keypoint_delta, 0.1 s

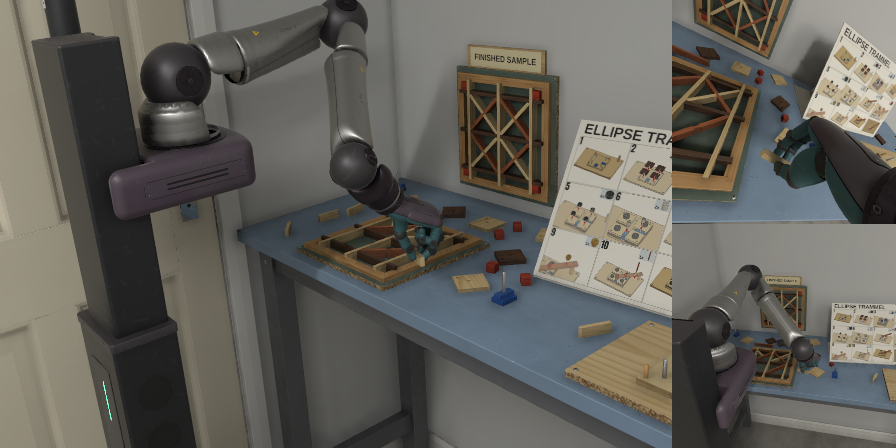R 102 553 1304, 1 99 16, 94 -6 33, 3, tips 15 37 124, 24 55 125, 6 55 125, -9 40 58, -21 40 52. Base. Camera 1508, -3 35 94, 100 8 0

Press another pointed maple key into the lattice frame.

R453494532510500504503501494t502515494i498493497m500493496r499501499l500500500
